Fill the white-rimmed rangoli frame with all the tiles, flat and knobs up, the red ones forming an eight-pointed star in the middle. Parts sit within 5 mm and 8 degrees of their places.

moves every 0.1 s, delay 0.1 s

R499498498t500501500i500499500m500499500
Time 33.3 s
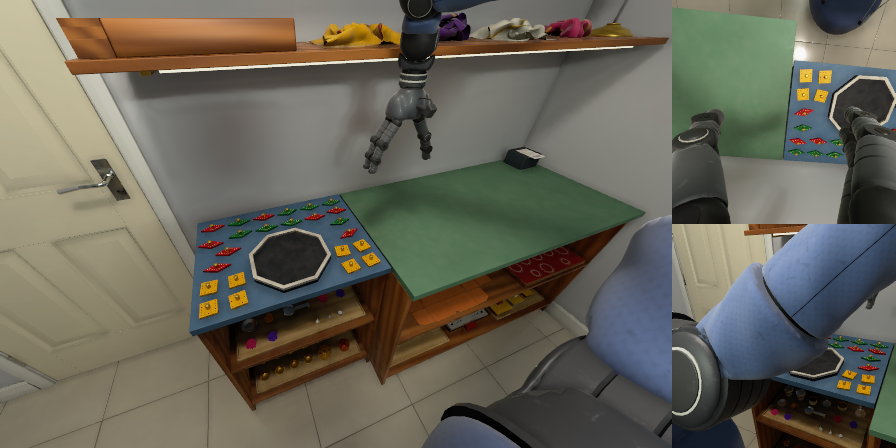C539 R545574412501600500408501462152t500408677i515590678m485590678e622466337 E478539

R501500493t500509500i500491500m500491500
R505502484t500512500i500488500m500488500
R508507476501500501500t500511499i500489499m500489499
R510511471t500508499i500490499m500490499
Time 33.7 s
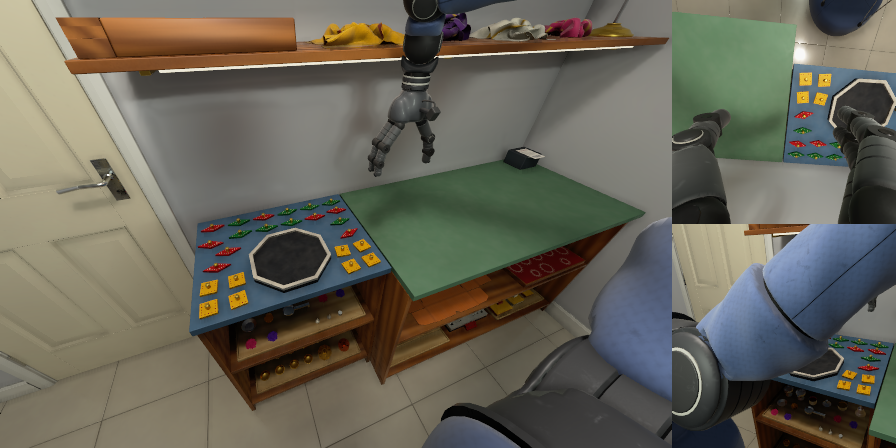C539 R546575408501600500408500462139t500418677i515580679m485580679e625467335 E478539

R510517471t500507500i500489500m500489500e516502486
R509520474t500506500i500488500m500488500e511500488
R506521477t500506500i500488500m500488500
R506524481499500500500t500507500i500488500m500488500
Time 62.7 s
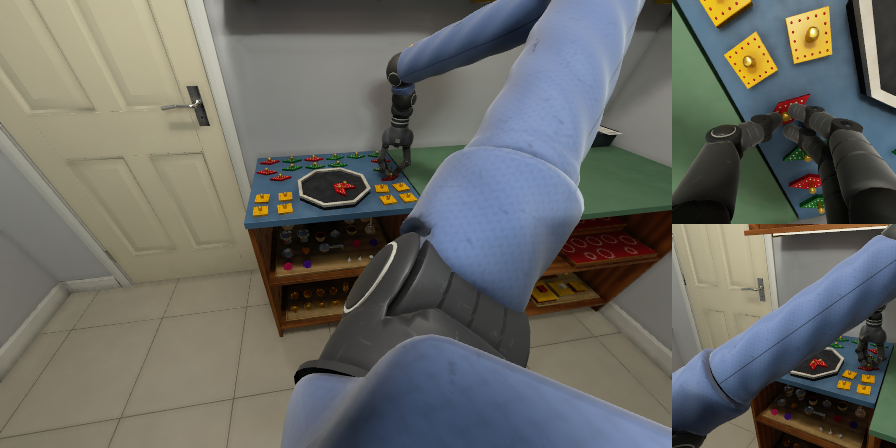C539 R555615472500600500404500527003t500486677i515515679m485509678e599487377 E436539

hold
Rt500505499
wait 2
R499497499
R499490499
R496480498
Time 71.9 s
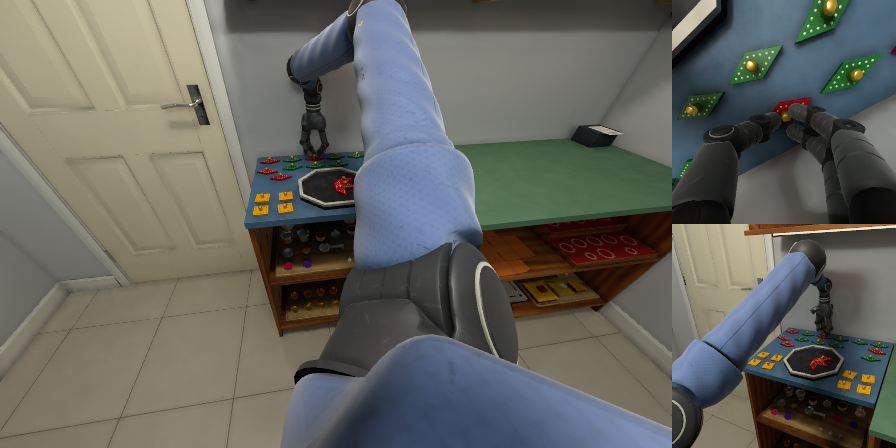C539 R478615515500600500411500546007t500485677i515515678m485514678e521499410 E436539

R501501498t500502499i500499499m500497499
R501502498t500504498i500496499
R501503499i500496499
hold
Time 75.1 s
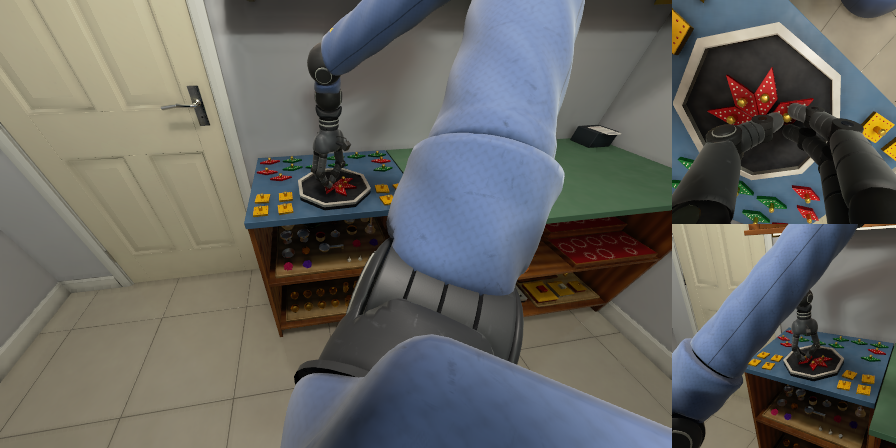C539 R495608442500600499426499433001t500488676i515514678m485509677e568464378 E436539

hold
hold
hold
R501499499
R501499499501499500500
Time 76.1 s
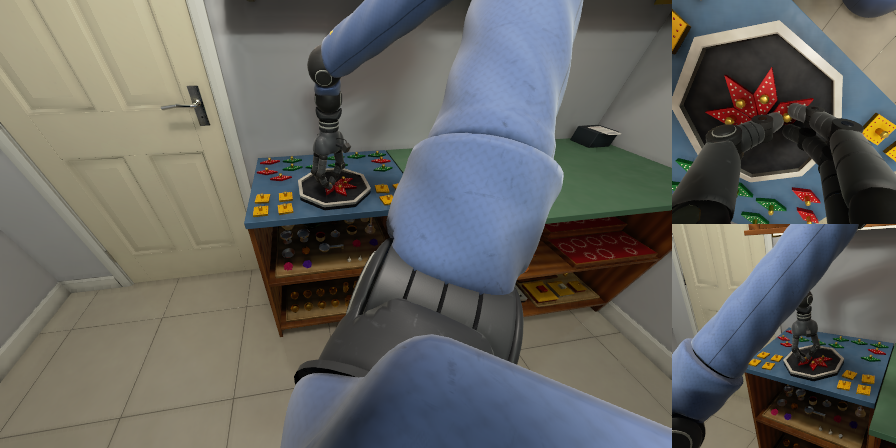C539 R495609442500600500426500432001t500488676i515514678m485509677e568464379 E436539

hold
R501499499500499500500
R502499499500498500500
R502502499
R501504499
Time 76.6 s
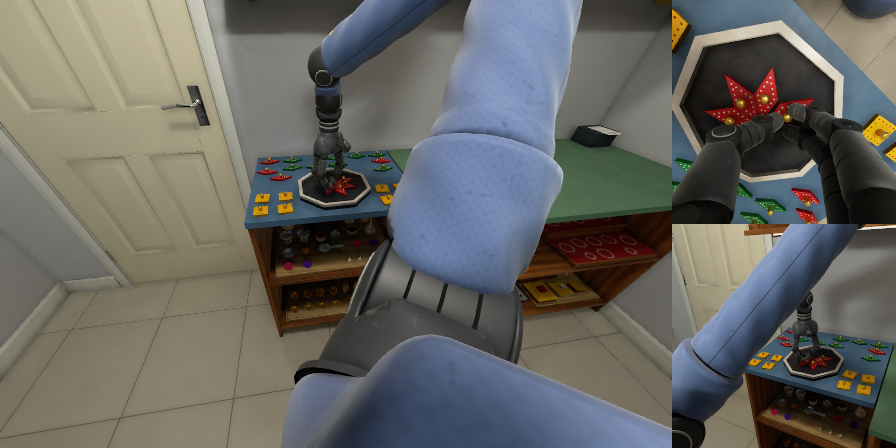C539 R495609442500600499427500431001t500488676i515514678m485509677e568464379 E436539

R501504499
R501503499
R501502499
R501501499
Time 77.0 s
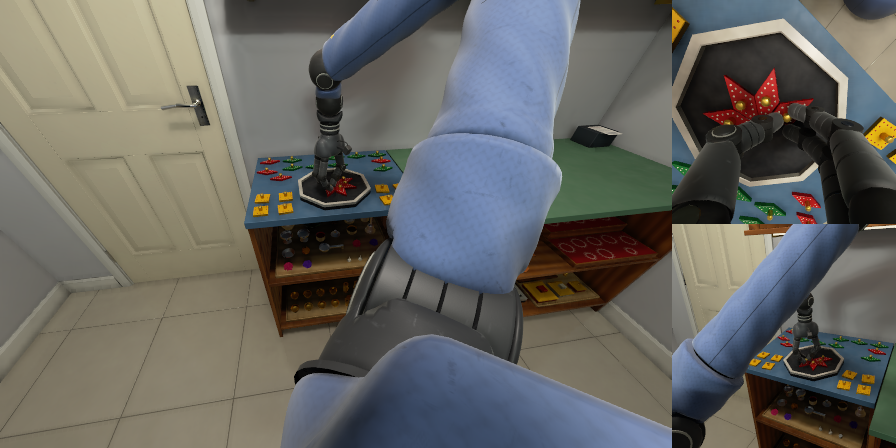C539 R496611442500600499427500431001t500488676i515514678m485509677e568466379 E436539

R501500499
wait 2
Rt500502500i500497499
Rt500501500i500499500
Rt500499500i500501500m500501500
Rt500497500i500502500m500503500
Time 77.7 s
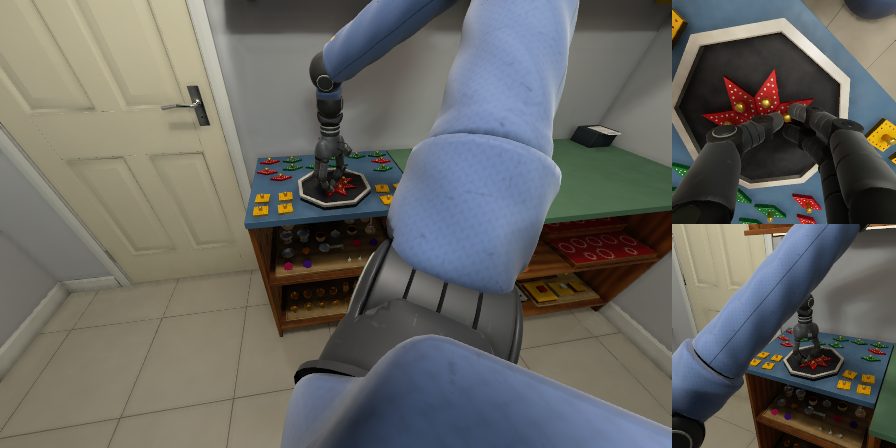C539 R496612442500600500428500431002t500488677i515515679m485509677e568466380 E436539

Rt500496500i500503500m500504500
Rt500496500i500504500m500505500
Rt500496500i500504500
Rt500497500m500502500
hold
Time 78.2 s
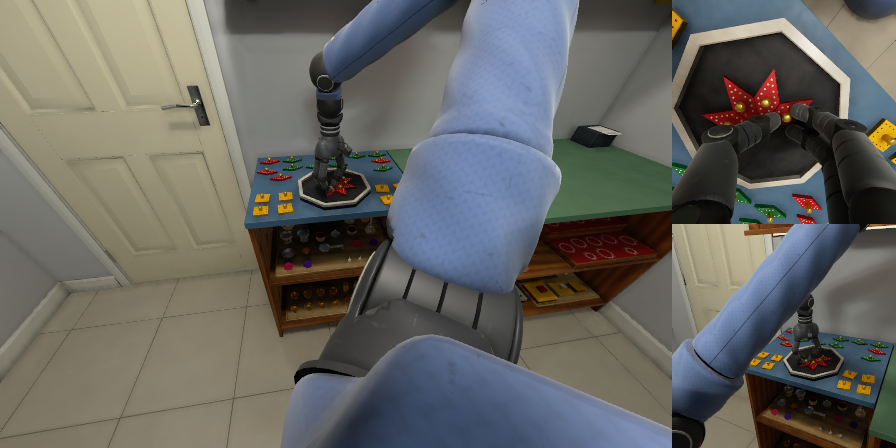C539 R496612442500600499428500431010t500484677i515518678m485514677e568466380 E436539

R501497499t500498500
R500495499t500495500i500503500m500504500
R500491498t500497500i500501500e497497498
R500488499i500499500m500504501
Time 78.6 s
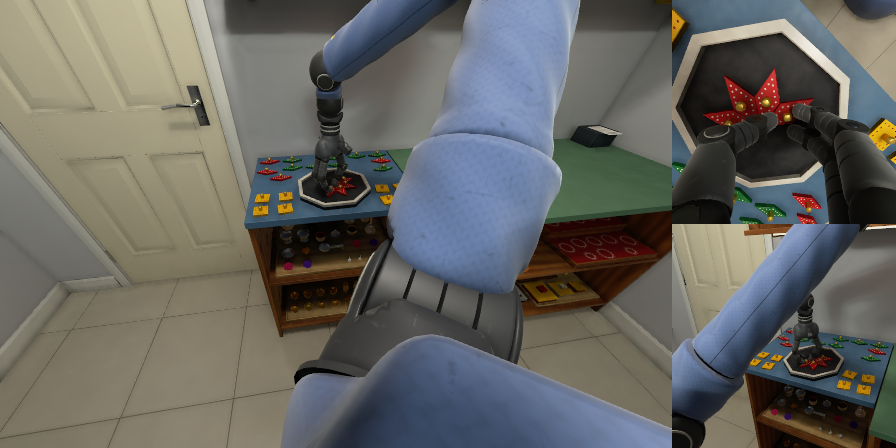C539 R496611442500600499428500431017t500479676i515521678m485516677e568466380 E436539

R497485500
R493484503500502500500
R484488509500503500500m500501500
R476494513500504500500
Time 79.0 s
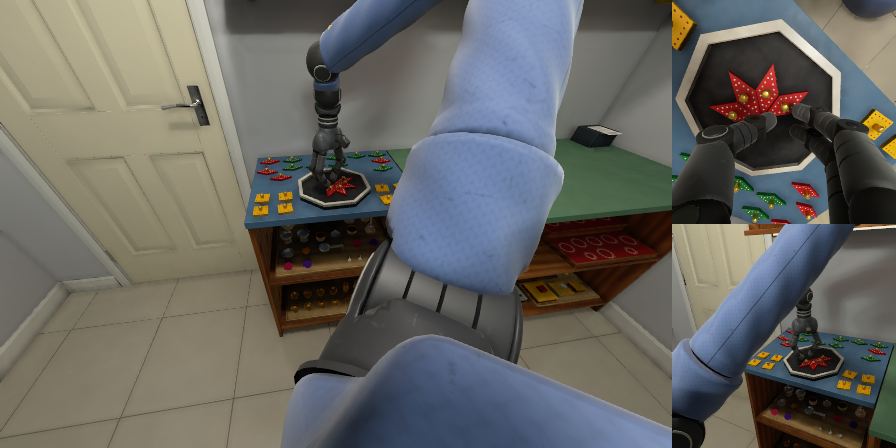C539 R494605444500600500426500432018t500479676i515519678m485519678e567463378 E436539

R466498518500505500500
R460498523500505500500e463511523
R455498526501505500500e457511523
R452498526501505500500e454512523
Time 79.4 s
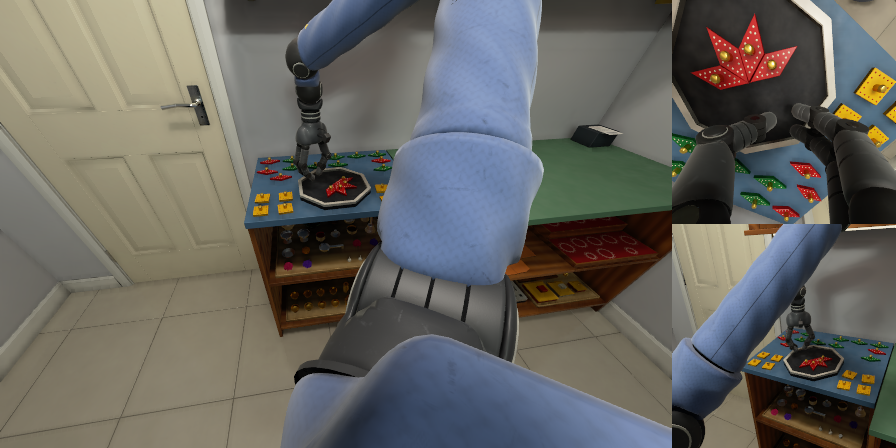C539 R479605452500600499422500438018t500479677i515519678m485520678e556465384 E436539

R451498527501505501500e453514522
R452498527501505501500
R456500525501505501500
R460502522501505501500
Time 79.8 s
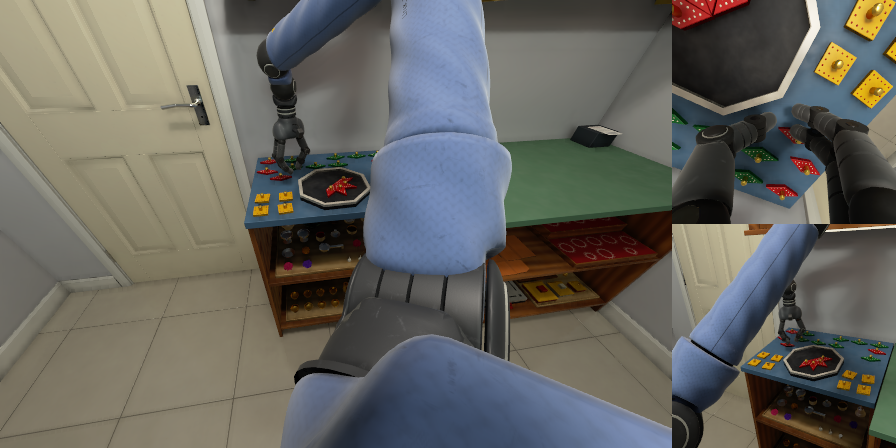C539 R459605464501600499417500444018t500479677i515519678m485520678e535469392 E436539

R470506516501504501500
R480510511501503501500
R489509506501502501500
R494505503501502501500
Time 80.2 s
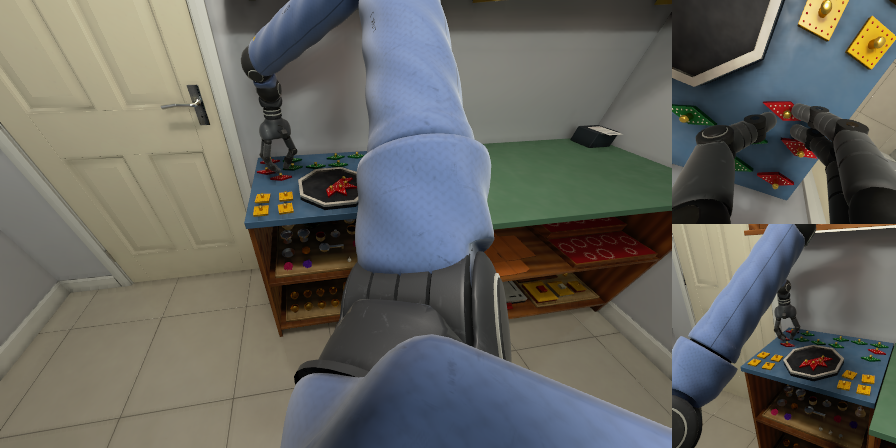C539 R447609471501600499414500448018t500479677i515519678m485520678e522475397 E436539

hold
hold
hold
hold
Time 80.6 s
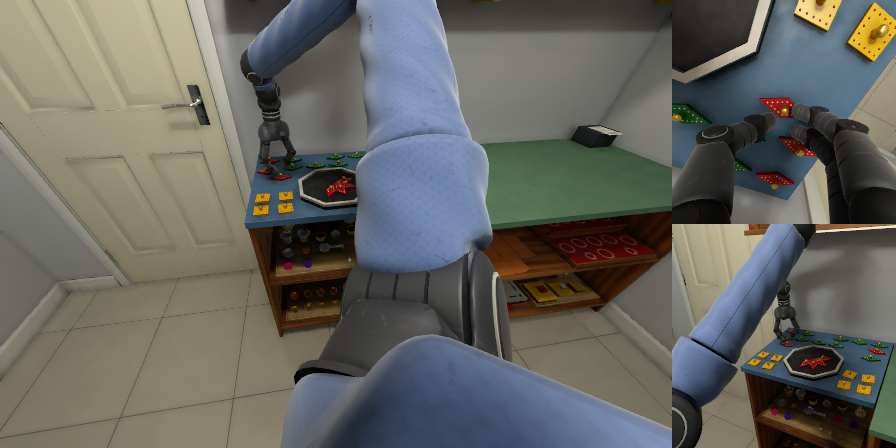C539 R446610472500600500414500450018t500479677i515519678m485520678e520476398 E436539

hold
R501503499
R501508499t500504500i500495500m500496500
R501510499t500505500i500494500m500495500
R500507499t500505500i500494500m500495500
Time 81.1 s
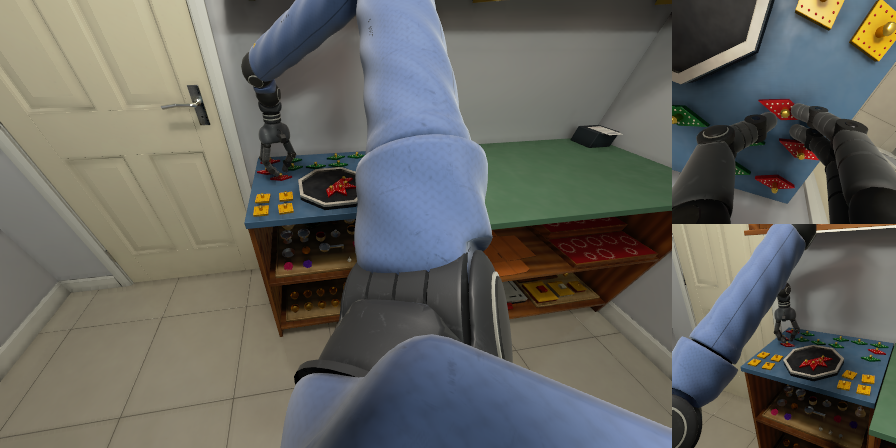C539 R446613472500600500414500450015t500481677i515517679m485518678e520477399 E436539

R500504498t500505500i500494500m500495500
Rt500505500i500494500m500495500
R500500499t500499500i500499499m500495500
R500501499t500499500i500499499m500495500
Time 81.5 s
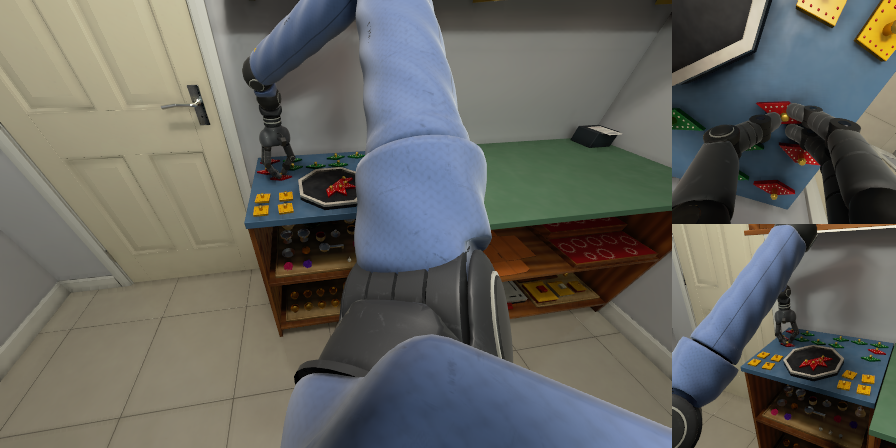C539 R446615472500600500414500449005t500485677i515512679m485512678e520479400 E436539

R501502499t500503499i500496498m500499499
R501502499t500505499i500495499m500499499
hold
hold
R500496499
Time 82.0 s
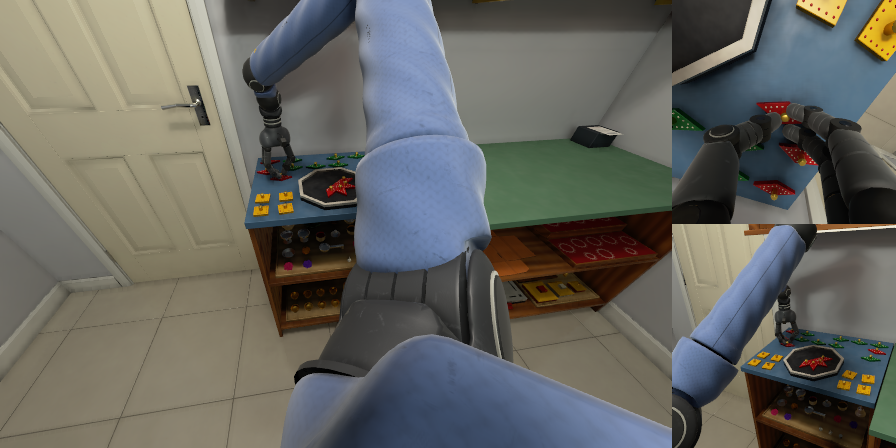C539 R446615472500600500414500450003t500485677i515512679m485509677e520479400 E436539

R501489499
R503479497500498500500
R507471494500497500500
R514473490500496500500e510486490
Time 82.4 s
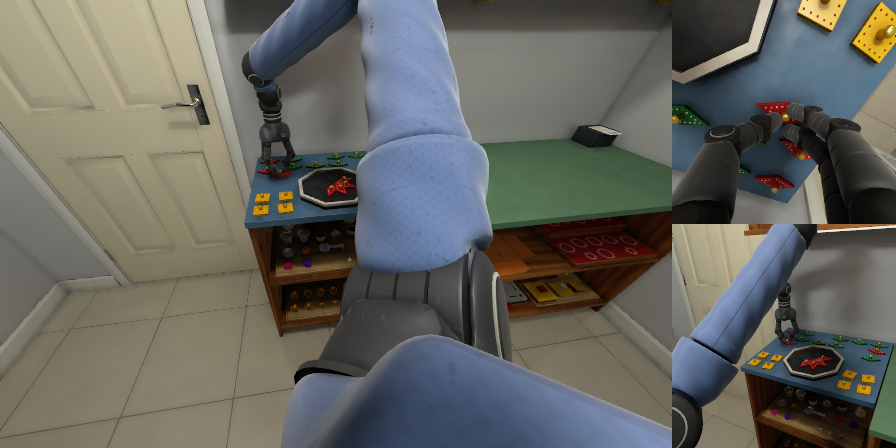C539 R447609471500600500415500448003t500486677i515513679m485509677e522475397 E436539

R521480487500494500500e516487491
R529488482500493500500e524489491
R534492479500493500500
R539495476500493500500
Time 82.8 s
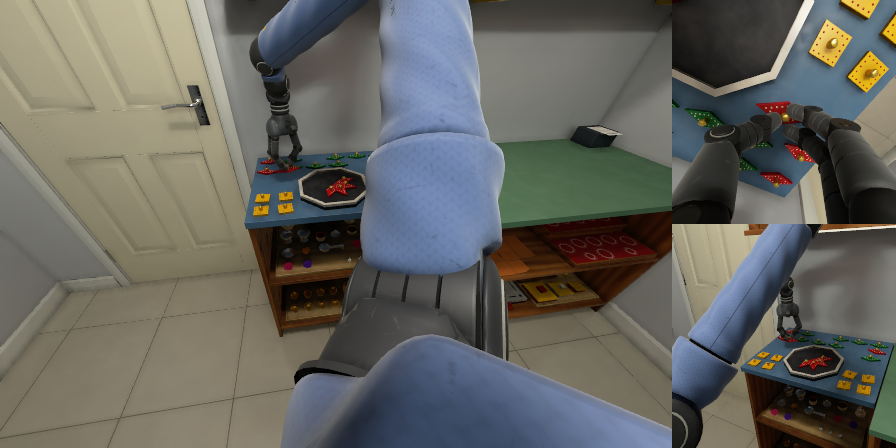C539 R457603466500600500419500441003t500486677i515513679m485509677e530470393 E436539

R540496475500493499500
R541498474499493499500
R540498475499493499500
R538498477499492499500e528493486
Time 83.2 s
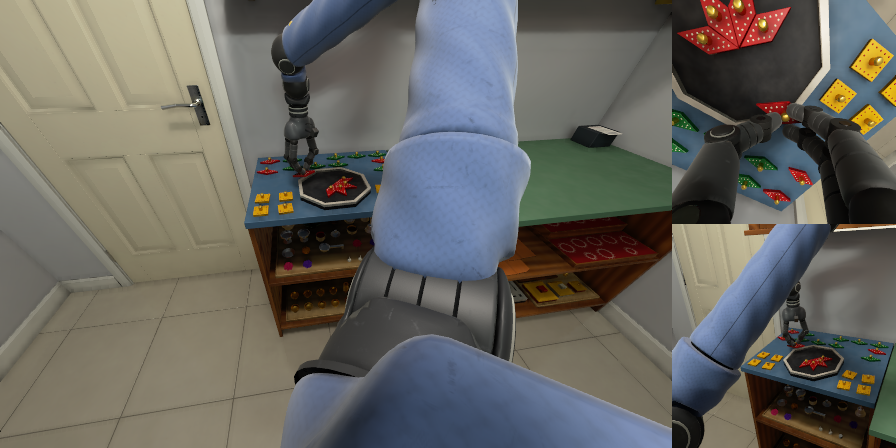C539 R473603455499600500426500433003t500486677i515513679m485509677e547466387 E436539

R534499479500493499500e522493486
R526501484500494499500e516496491
R518505488500494500500e510501497
R510509493499496500500e504504503
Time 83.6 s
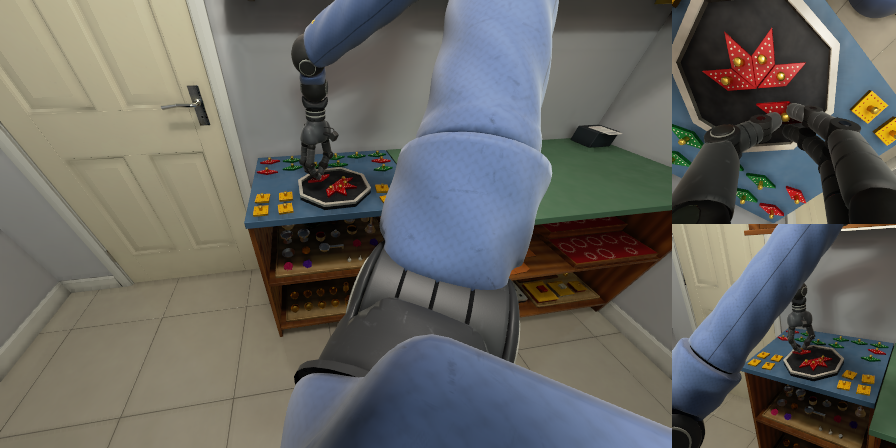C539 R486603448500600501433500426003t500486677i515513679m485509677e559463381 E436539

R505511496499498499500e500508507
R503509498e498508508
R501505499e499506506
R500500499e499504505
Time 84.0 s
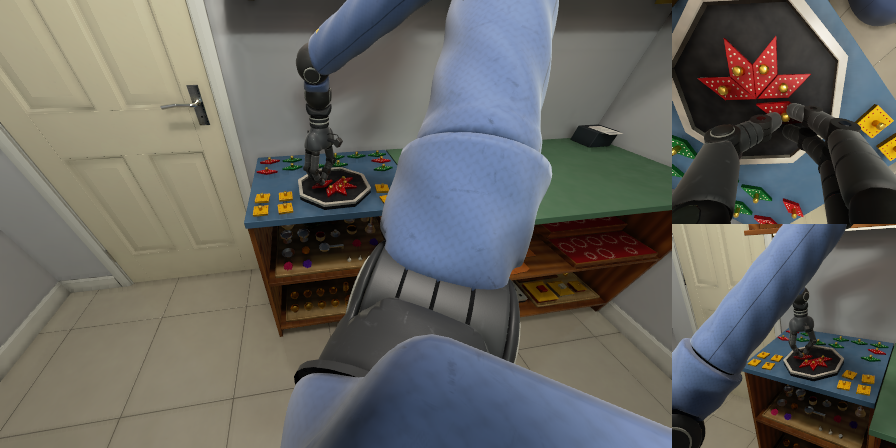C539 R488608447500600499435500424003t500486677i515513679m485509677e560464381 E436539

R500499498e500503504
Re500503503
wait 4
R501499500
R501500500500501500500
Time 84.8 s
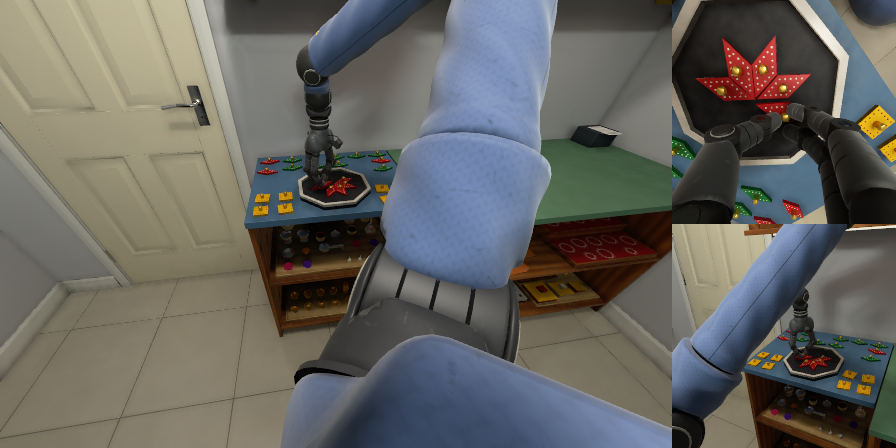C539 R488609447500600500435500424003t500486677i515513679m485509677e560464382 E436539

R501502499
R501504499
R501504498
R502503498
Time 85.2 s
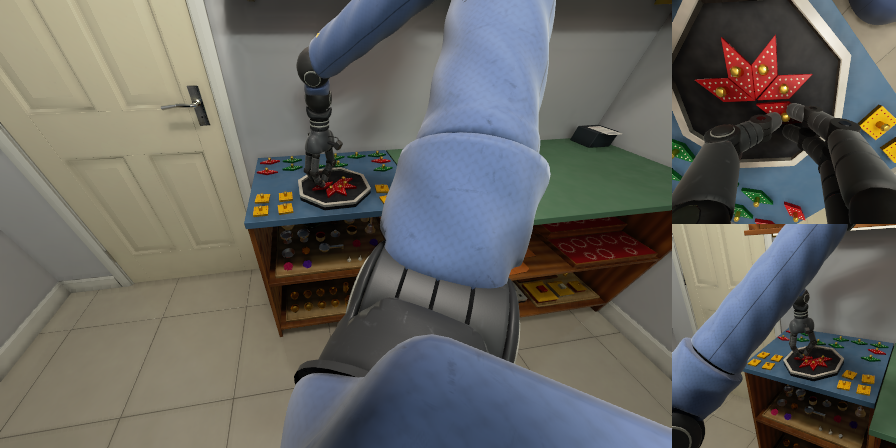C539 R488610447500600499435500424003t500486677i515513679m485509677e560465383 E436539

R502502498
R502502498
hold
hold
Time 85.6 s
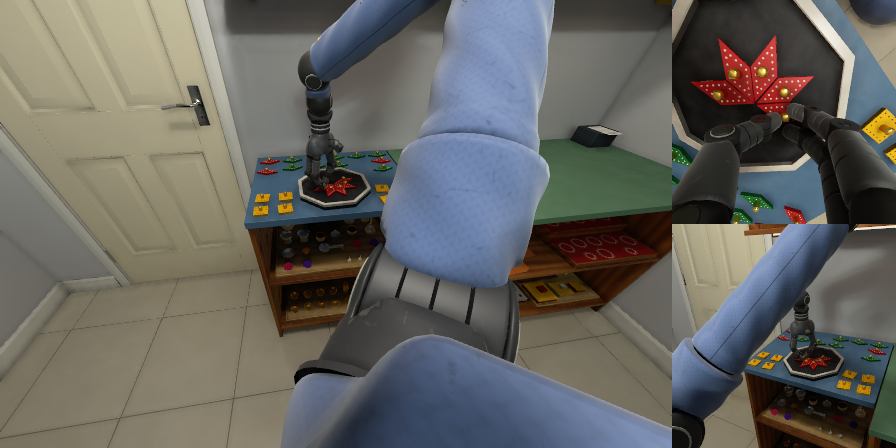C539 R489612447500600499435500424003t500486677i515512679m485509677e561466383 E436539

hold
Rt500502499i500498499
Rt500501500i500500501
R500498499t500498500i500502500m500502500
Rt500497500i500503500m500503500
Rt500496500i500504500m500505500
Rt500496500i500504500
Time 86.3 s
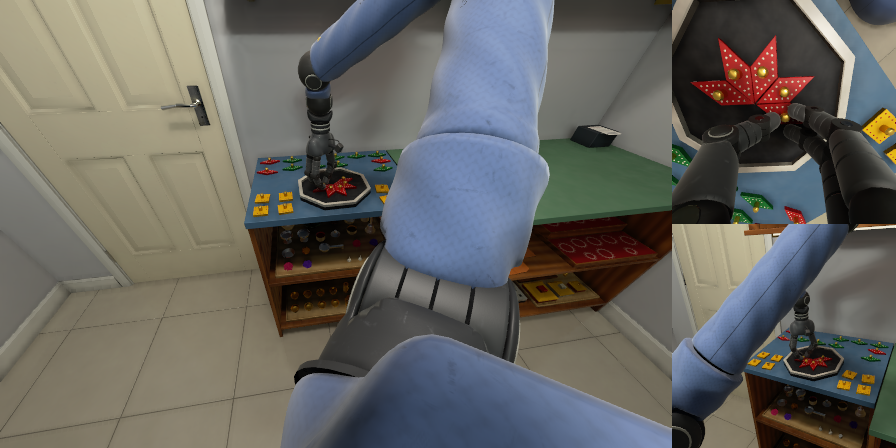C539 R489612447500600499435500424007t500483677i515514679m485511677e561466383 E436539

Rt500498500i500504500m500503500
Ri500503500
Ri500501500
R501497499m500502501
R501494499t500498500i500502500m500505501
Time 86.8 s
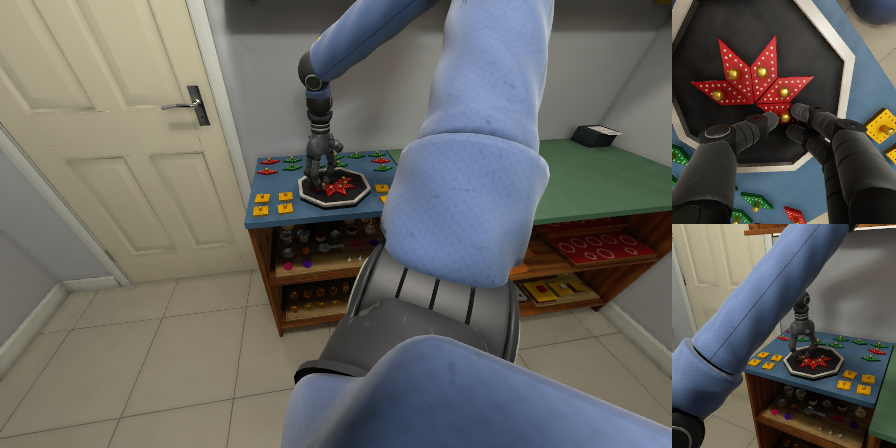C539 R489612447500600499435500424013t500481677i515518679m485514677e561466383 E436539

R500490498i500502499
R498486499i500501499
R495484502501501500500
R489486506500503500500
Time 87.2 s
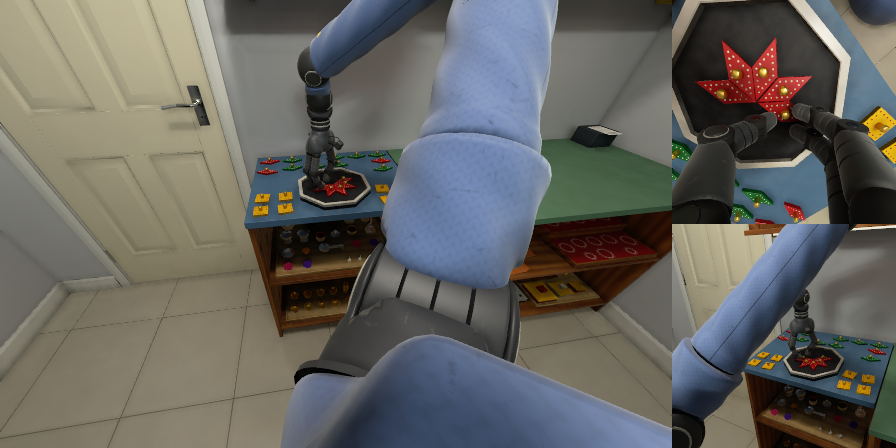C539 R488609447500600499435500424018t500479677i515520678m485519678e561465382 E436539

R481491511500504500500e482503509
R471495517500504500500e473507515
R463497522500505500500e465511520
R458498526500505500500e460513522
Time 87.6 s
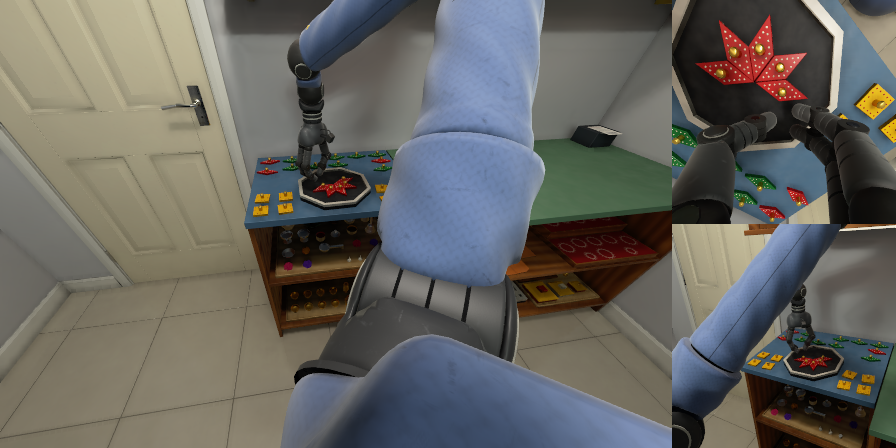C539 R480605452500600500431500428018t500479677i515520678m485519678e554465384 E436539

R455498528501505501500e455514521
R453498528501505501500
R452498528501505501500
R452498529501505501500
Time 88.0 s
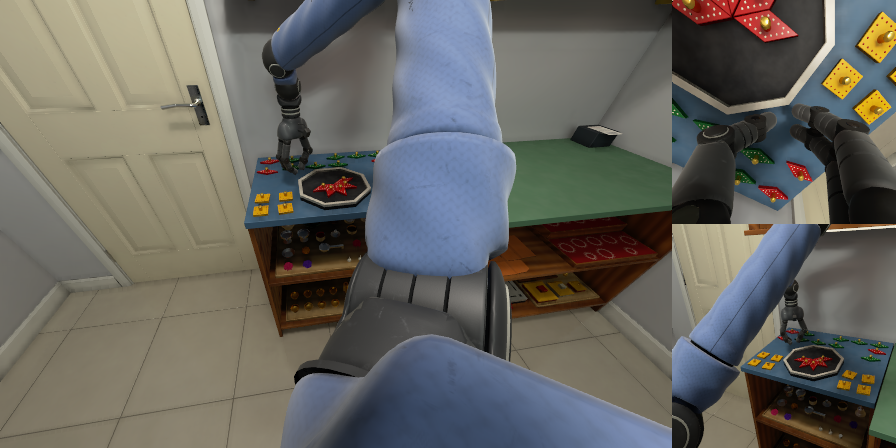C539 R462605463501600499426500433018t500479677i515520678m485519678e535469392 E436539

R453498529501505501500
R455499528501505501500
R459501525501505501500
R467504520501505501500
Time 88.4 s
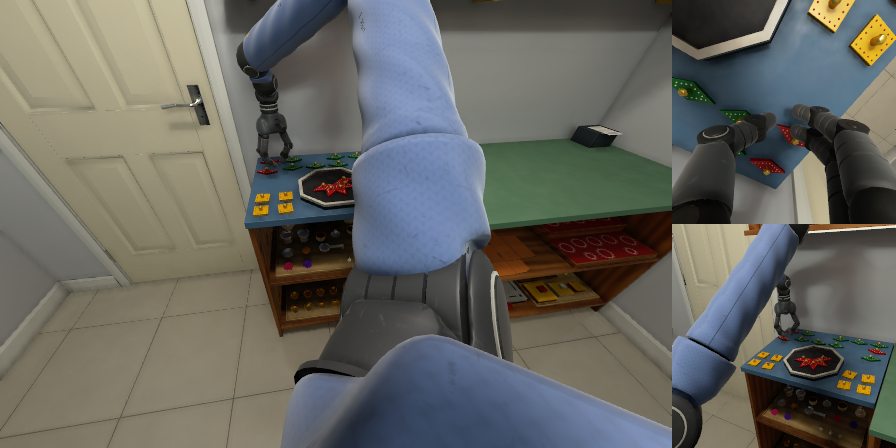C539 R442605476501600499421500439018t500479677i515520678m485519678e514475397 E436539

R476508515501504501500
R485509509501503501500
R492507505
R496502502501501501500
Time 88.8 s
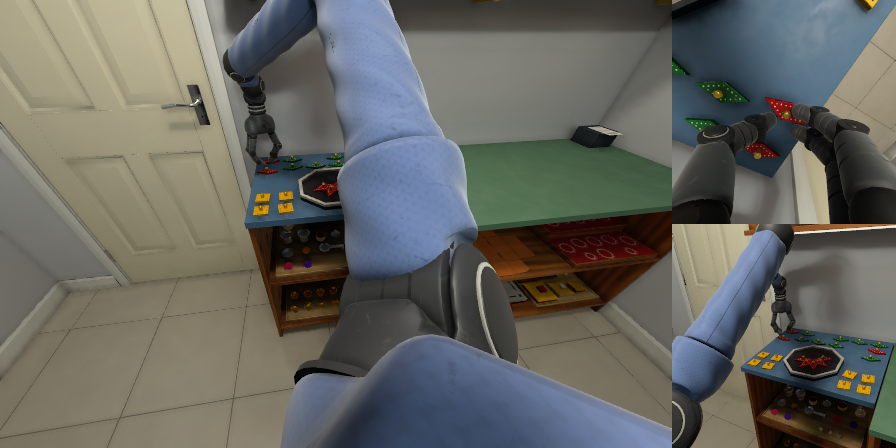C539 R431609483501600499417500444018t500479677i515520678m485519678e501482400 E436539

hold
hold
hold
hold
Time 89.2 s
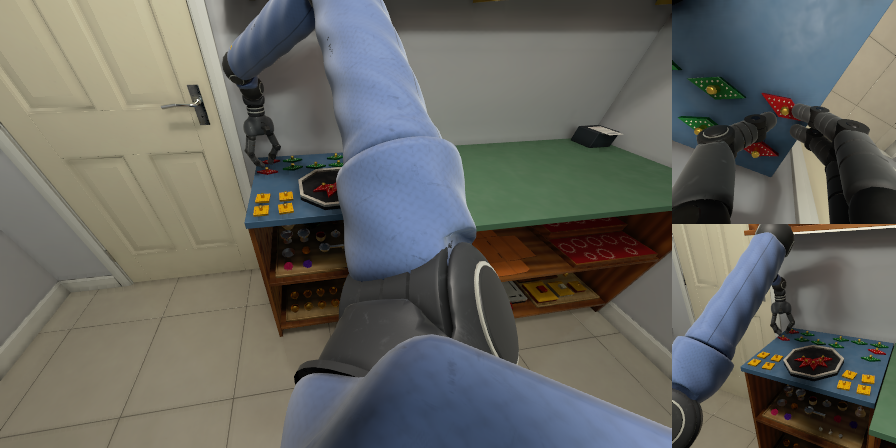C539 R430610484500600500417500445018t500479677i515520678m485519678e500483400 E436539

hold
R501504498
R501509498t500505500i500496500m500495500
R501510499t500506500i500495500m500494500
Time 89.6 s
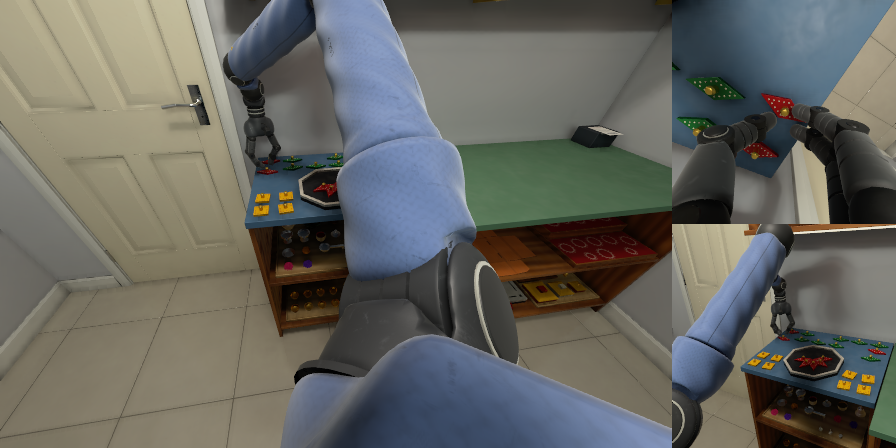C539 R430612484500600500417500445018t500479677i515519678m485519678e500483401 E436539

R501507499t500506500i500495500m500494500
R501503498t500506500i500495500m500494500
R500500498t500506500i500495500m500494500
R500500499t500501500i500498500m500494500
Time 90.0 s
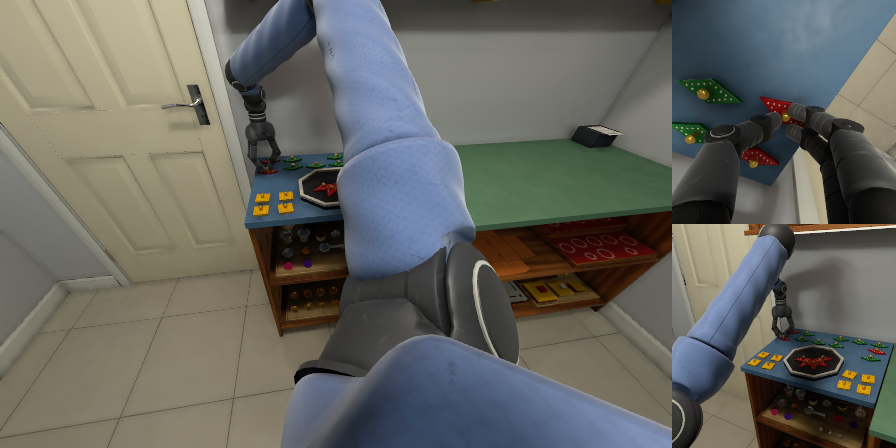C539 R430615484500600500417500445005t500486677i515514678m485512679e501485402 E436539

R500501499t500503498i500498499m500498499
R501502499t500503498i500497498
R501503499t500505499i500495499m500499499
hold
Rt500504499i500495499
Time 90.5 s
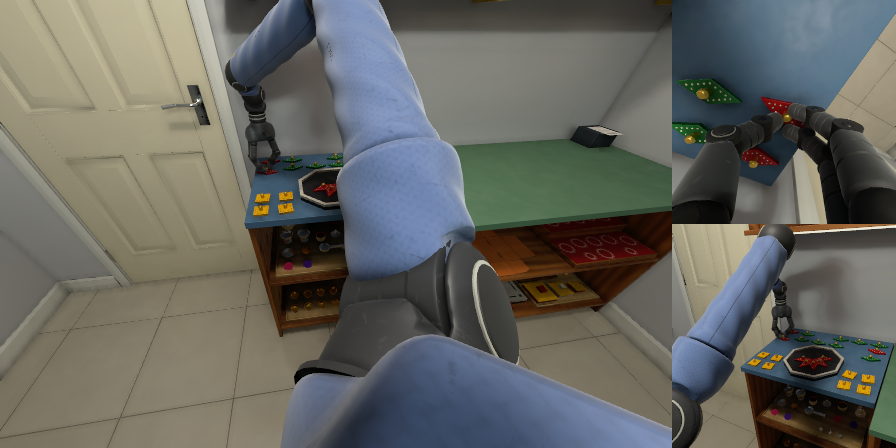C539 R430615484500600500417500445001t500488677i515514678m485508678e500486402 E436539

hold
hold
R500496499
R501489498
R504479497
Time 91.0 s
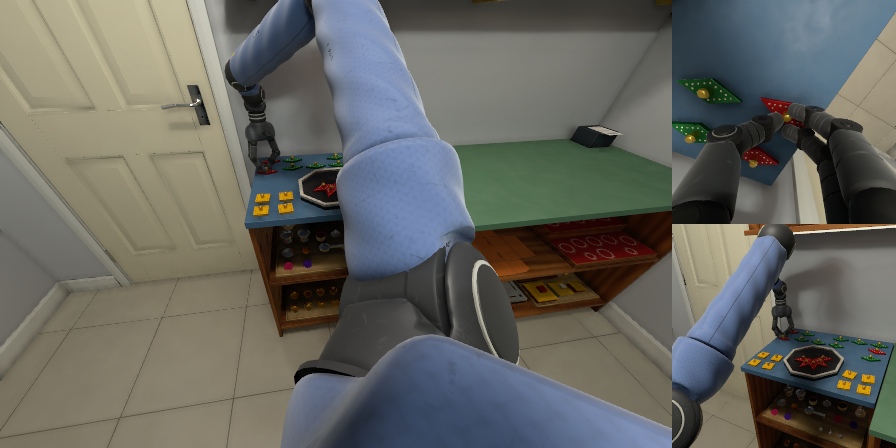C539 R430615484500600500417500445000t500488677i515514679m485507677e500485402 E436539

R508472494500502500500
R516473490500503500500
R524479487500504500500e520487495
R533487484500505500500
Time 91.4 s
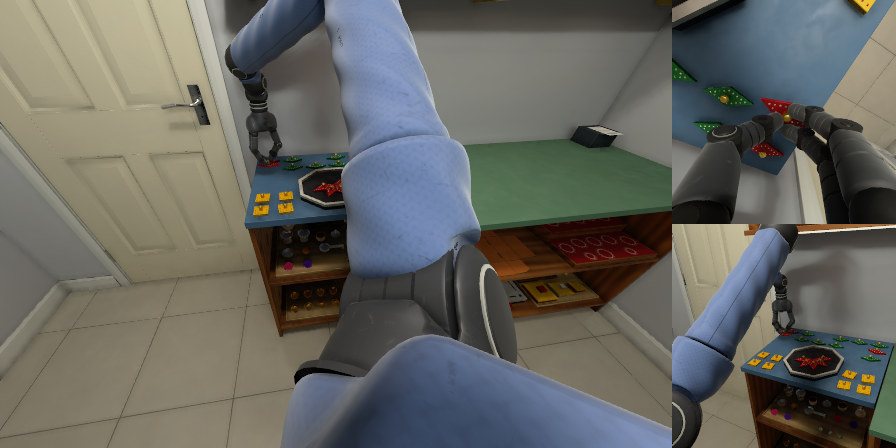C539 R435605482500600500415500447000t500488677i515514679m485507677e505480399 E436539

R539491481500505500500
R544496478499505499500
R547497476499505499500
R548498476500505499500
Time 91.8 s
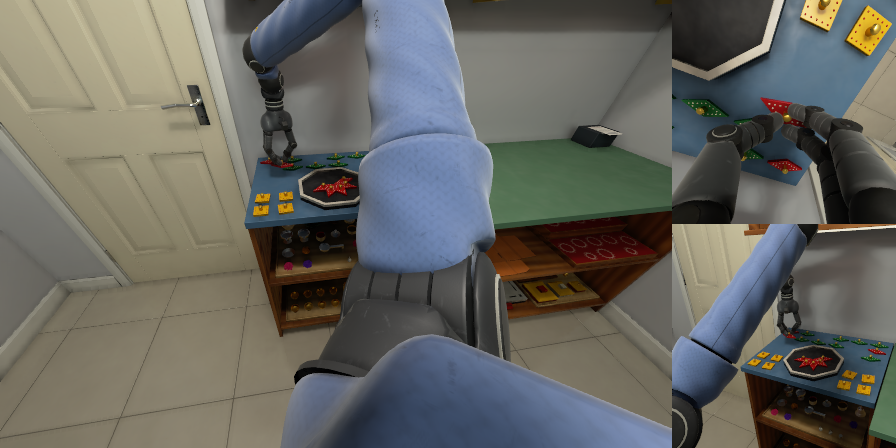C539 R451603474500600500411500454000t500488677i515514679m485507677e523474397 E436539

R548498476500505499500
R547498476499505499500e544499492
R547498476499505499500e542499490
R544498478499505499500e539499489
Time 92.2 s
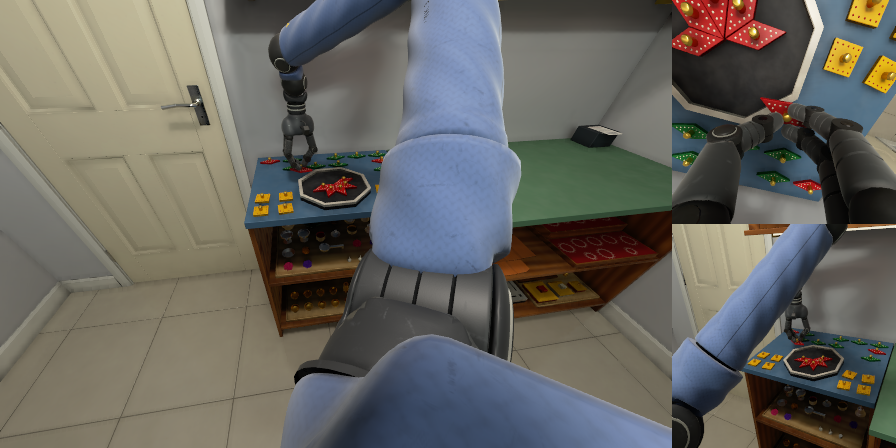C539 R471603464499600500408500460000t500488677i515514679m485507677e546473393 E436539

R539499480499505499500e533500490
R530501485500505499500
R521505489500504499500
R512509494
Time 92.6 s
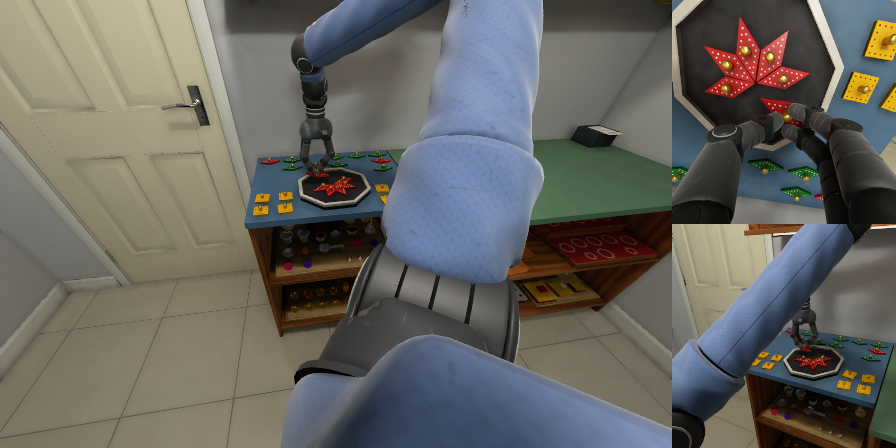C539 R485604457499600501406500467000t500488677i515514679m485507677e562472388 E436539

R507511496499501499500
R503508498
R501504499
R500501499
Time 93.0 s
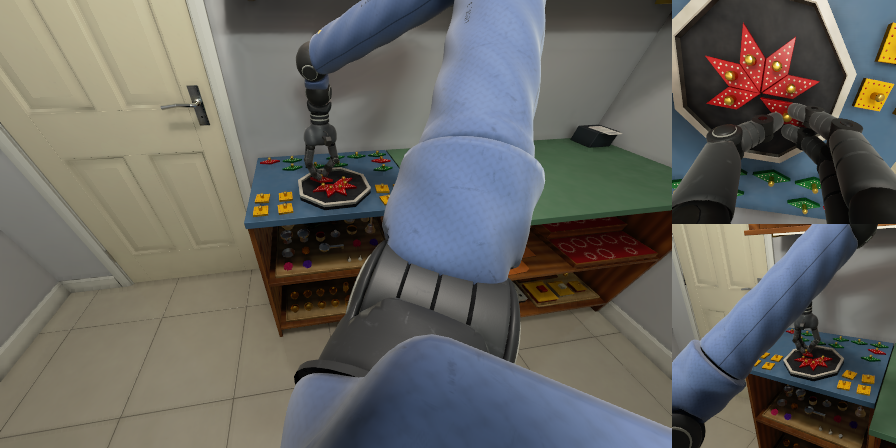C539 R488608456500600500405500468000t500488677i515514679m485507677e564474388 E436539

hold
hold
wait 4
R502499499500502500500
R503500499500504500500
